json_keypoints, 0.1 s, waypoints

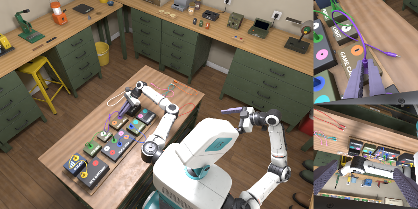R 382 20 381, -15 78 -61, -98 -19 0, 128. L 254 658 84, -67 24 -70, 34 94 0, 11. Base. Camera -359 -79 1325, 52 36 -77, 58 -81 1
{"right": {"points": [399.7, -72.7, 454.4, 454.5, 34.3, 380.9, 309.2, 6.3, 380.6]}, "left": {"points": [335.0, 629.2, 168.0, 259.7, 673.0, 84.0, 249.2, 643.9, 84.0]}, "base": [0.0, 0.0, 0.000]}

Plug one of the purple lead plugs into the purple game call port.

{"right": {"points": [399.7, -72.4, 454.3, 454.3, 34.5, 380.4, 308.8, 7.3, 381.8]}, "left": {"points": [333.8, 630.4, 156.6, 258.1, 668.2, 71.0, 251.3, 649.4, 71.0]}, "base": [-0.2, 0.0, 0.000]}
